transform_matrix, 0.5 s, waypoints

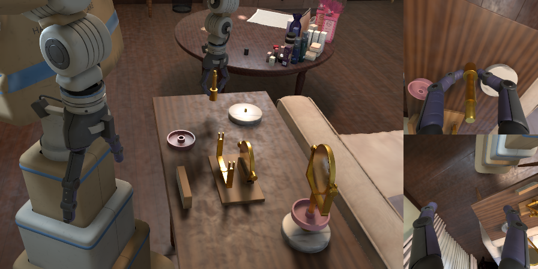R 305 -297 337, 0 0 -100, 0 100 0, 126, tips 0 -74 146, 0 74 147. L 266 473 90, 0 0 -100, 64 77 0, 21, tips 0 19 146, 0 -19 146. Base. Camera 610 -703 791, -25 77 -59, 94 34 5
right matrix: -1.000 0.000 -0.002 0.305 0.000 1.000 -0.002 -0.297 0.002 -0.002 -1.000 0.337; gripper: 0.126; thumb: 0.000 -0.074 0.146; index: 0.000 0.074 0.147
left matrix: -0.768 0.640 0.001 0.266 0.640 0.768 0.000 0.473 -0.001 0.000 -1.000 0.090; gripper: 0.021; thumb: 0.000 0.019 0.146; index: 0.000 -0.019 0.146
base: 0.000 0.000 0.000

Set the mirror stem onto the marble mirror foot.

right matrix: -1.000 0.000 -0.003 0.305 0.000 1.000 -0.002 -0.298 0.003 -0.002 -1.000 0.337
left matrix: -0.970 -0.244 -0.001 0.303 -0.244 0.970 -0.002 0.479 0.001 -0.002 -1.000 0.107; gripper: 0.007; thumb: 0.000 -0.003 0.136; index: 0.000 0.011 0.131
